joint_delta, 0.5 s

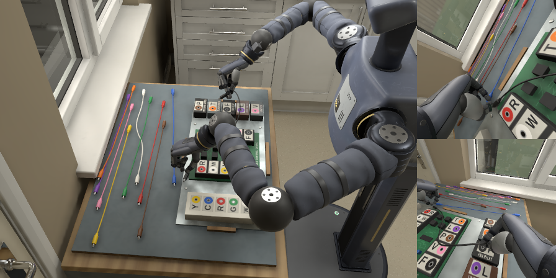R joints 59 77 -65 133 62 -46 74, 455 -187 102, 0 54 -84, 100 -1 -1, 0, tips 3 45 122, 19 38 121, 6 45 63, -10 43 56, -22 42 50. L joints 88 37 -96 108 47 -73 57, 572 121 58, 7 24 -97, -95 30 0, 0, tips 16 -39 122, 17 -55 123, 6 -44 72, -10 -41 63, -21 -39 57. Torso joints 631. Base. Camera 445 889 977, 5 -70 -71, -100 -8 1

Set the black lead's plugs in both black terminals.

R501495499495501497498500t513512497i501497499m500500500r500500500l500500501 L462508496484477540506508t498508502i498490502m500500503r500500502l500500502 B500500500
